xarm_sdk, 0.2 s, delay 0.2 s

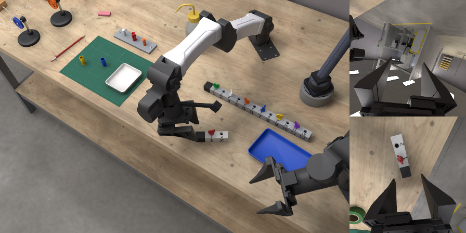R 418 20 52, -12 18 -98, 38 92 12, 64. L 348 306 125, 91 -21 -35, 17 98 -14, 75. Camera 573 644 1070, -9 -56 -82, -95 29 -10
right.set_servo_cartesian([418.1, 19.7, 52.5, 172.9, -10.2, 158.7])
right.set_gripper_position(726)
left.set_servo_cartesian([348.2, 305.8, 124.9, -158.2, 67.9, -169.4])
left.set_gripper_position(850)

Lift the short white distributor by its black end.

right.set_servo_cartesian([424.5, 26.7, 64.7, 170.5, -7.2, 160.1])
